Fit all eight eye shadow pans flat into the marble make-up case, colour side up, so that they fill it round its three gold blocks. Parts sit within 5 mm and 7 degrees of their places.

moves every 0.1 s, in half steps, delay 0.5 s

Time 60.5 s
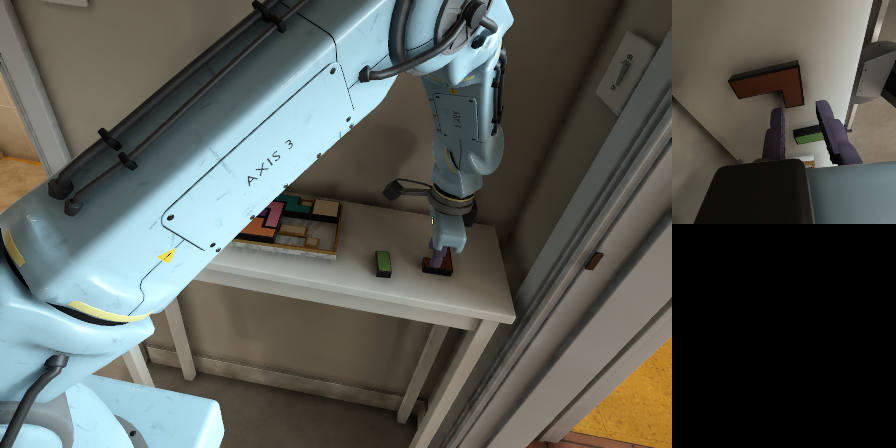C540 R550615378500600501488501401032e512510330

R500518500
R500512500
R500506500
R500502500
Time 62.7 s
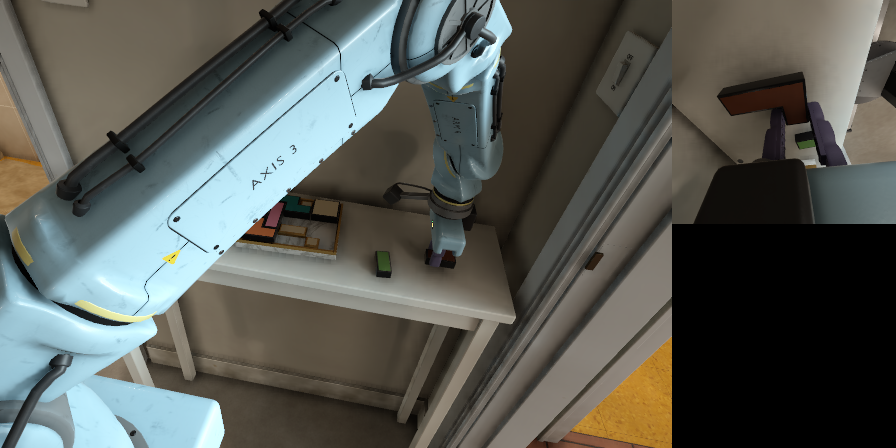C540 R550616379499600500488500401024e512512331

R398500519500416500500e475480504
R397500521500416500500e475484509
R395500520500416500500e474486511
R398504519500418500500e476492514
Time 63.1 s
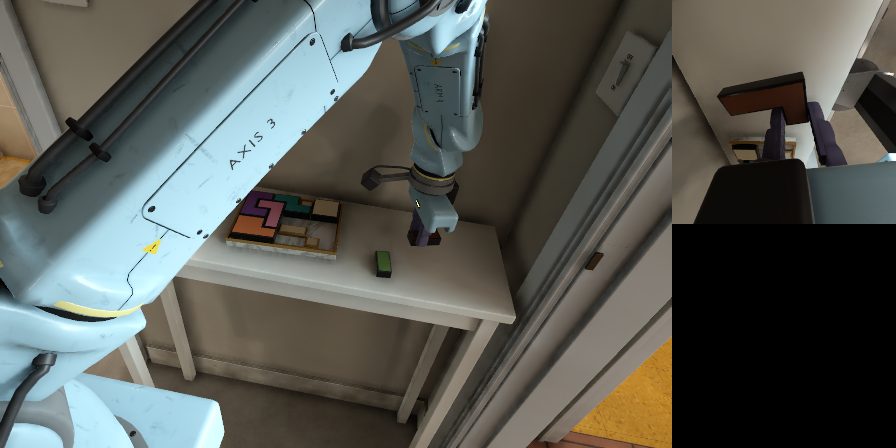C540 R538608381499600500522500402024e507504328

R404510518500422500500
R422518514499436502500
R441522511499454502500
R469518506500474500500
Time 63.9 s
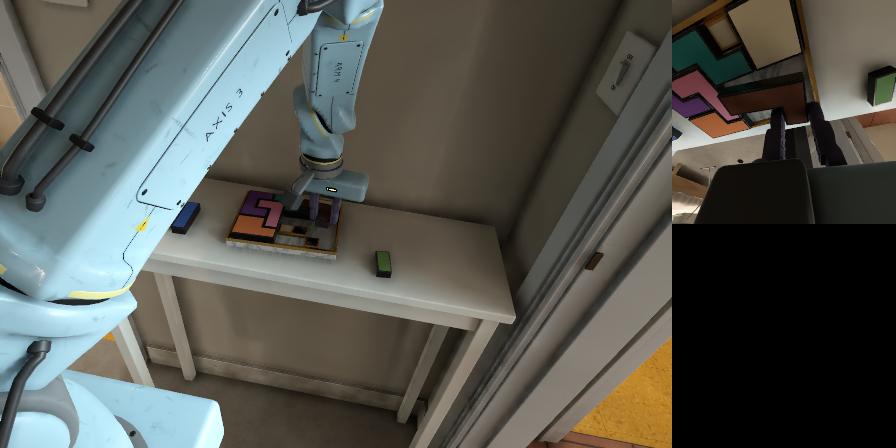C540 R497611388499600500598500482024e497498333

hold
hold
hold
R503502499
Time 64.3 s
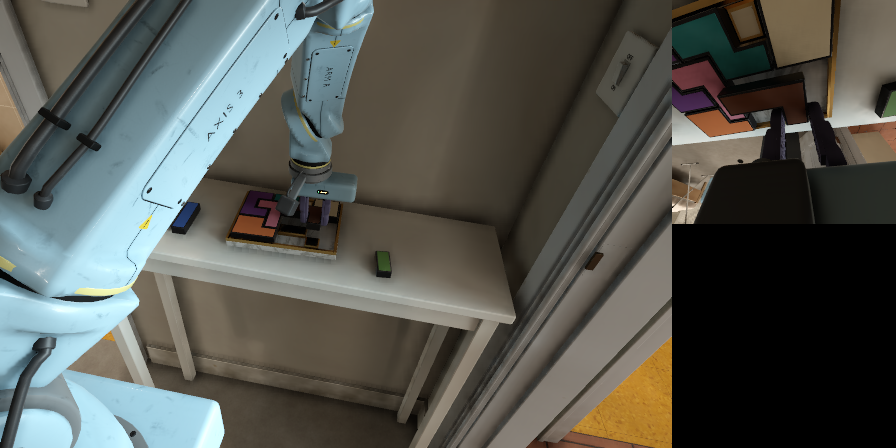C540 R494613388500600500600500490024e496500335

R504506500500498500500
R503506499
R500504500
R500504500
R500506500
R500510500
R499514502
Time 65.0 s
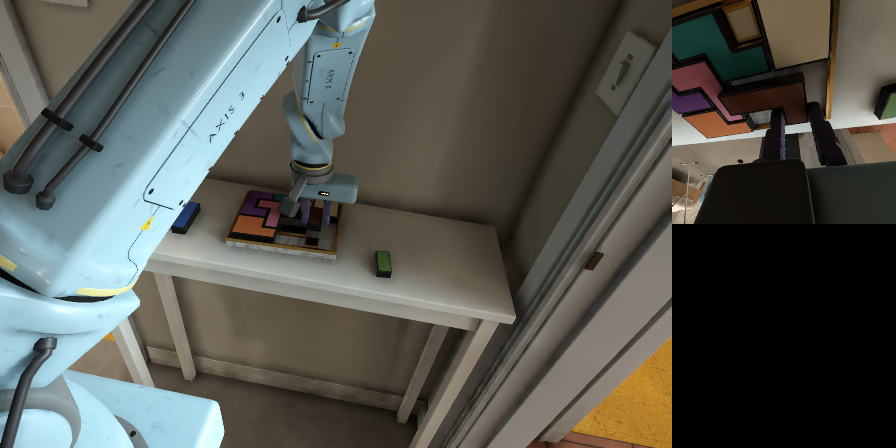C540 R495614388500600500600500491024e496500335

R501514503
R500512500
R498510499
R497508501
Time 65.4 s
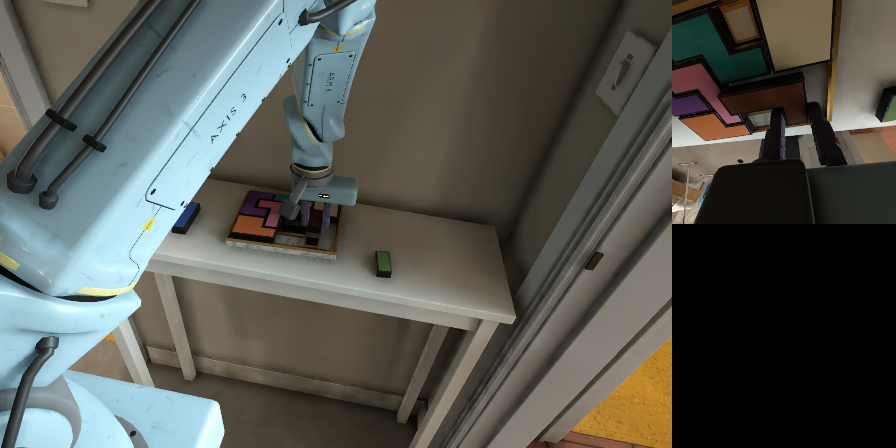C540 R495615388500600500600500491024e497501336

hold
hold
hold
R500500500500500500510
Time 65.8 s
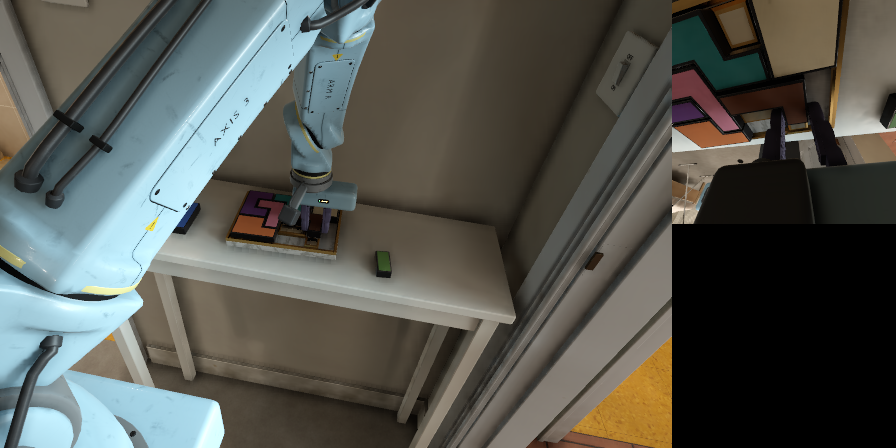C540 R495618388500600500600500491024e497503337

R498500499500500500505
hold
hold
hold
hold
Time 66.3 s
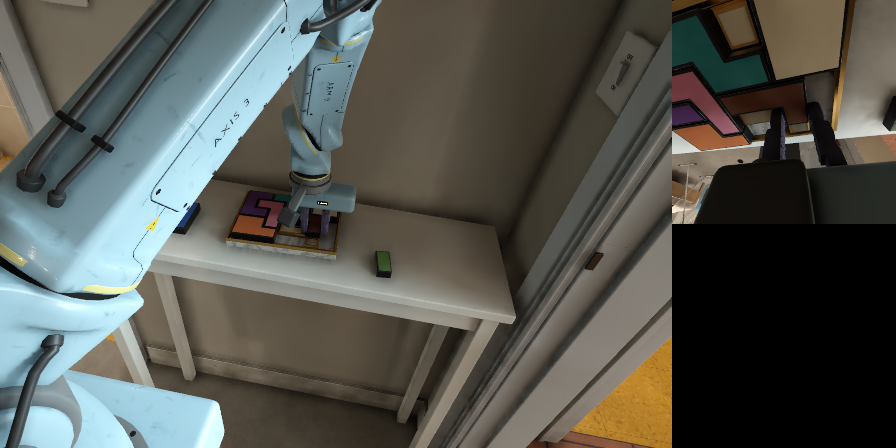C540 R494619389500600500600500491024e497503338

hold
R500490500
R499480502
R495464502
R484456500500500500503
R453466499
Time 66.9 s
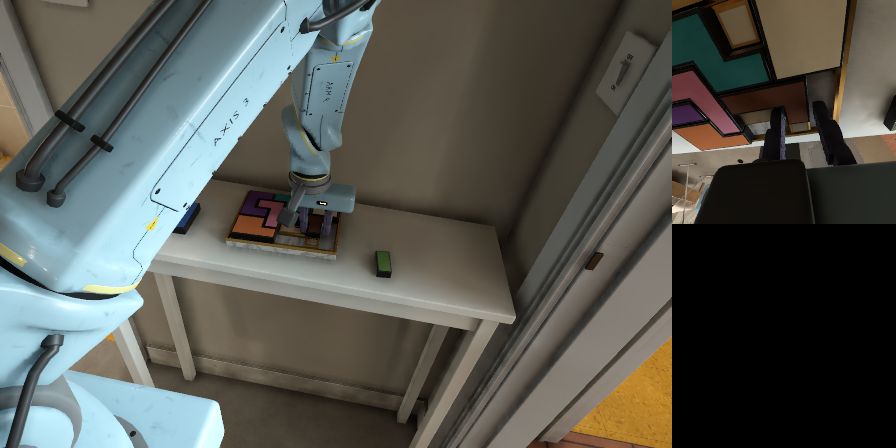C540 R494619389500600500600500491029e497503338

R419486501e459480512
R394498506e446486523
R379500504500502500500e433486530
R371498502e426486530
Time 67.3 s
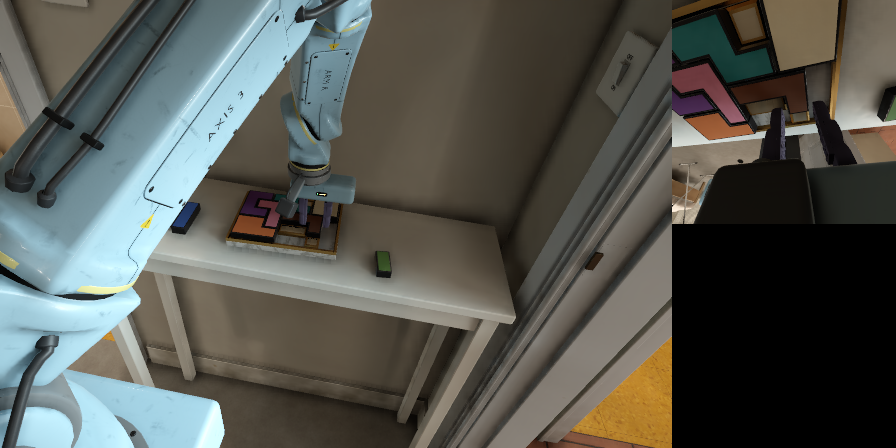C540 R493613389500600500600500491029e496501336

R371500502e426490530
R375506504e425498532
R380512502e427504533
R401520502e437510532
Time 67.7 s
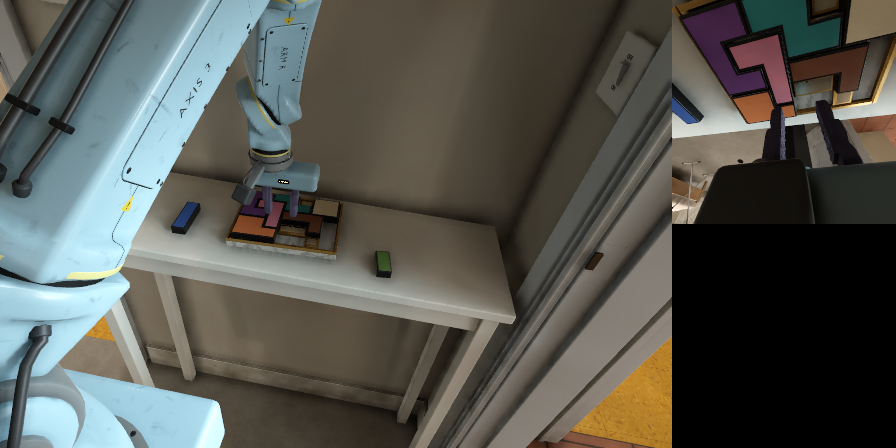C540 R475610389500600500600500491032e487496337

R430524503502502501500e452514529
R461520501
R484512500500500500500
hold
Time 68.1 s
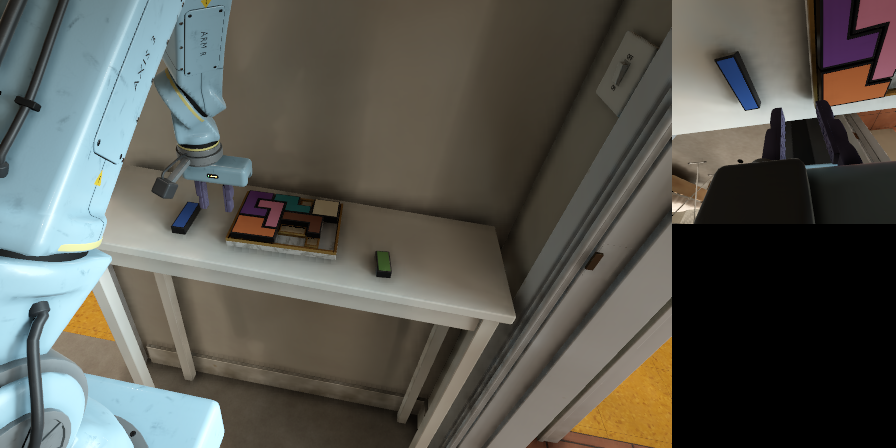C540 R447610389500600500600500490032e471494344

hold
hold
hold
hold
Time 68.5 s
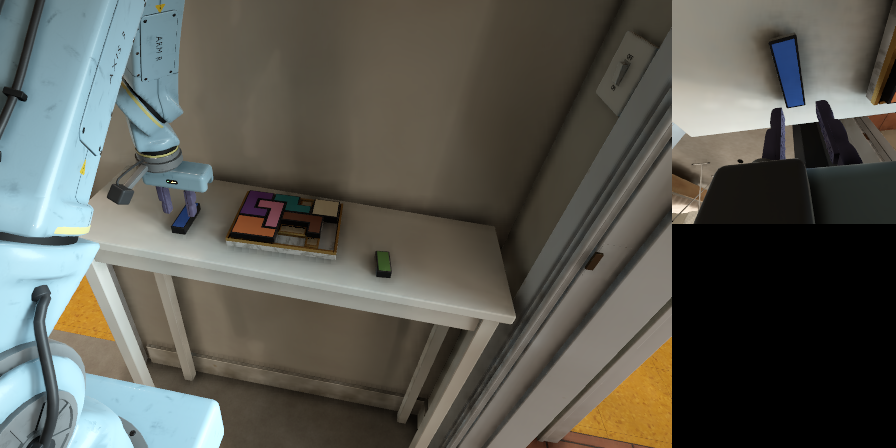C540 R433615389500600500599500489032e460496350

hold
R501508498
R501514498
R500520500
R500524500
R500522500
R500518500
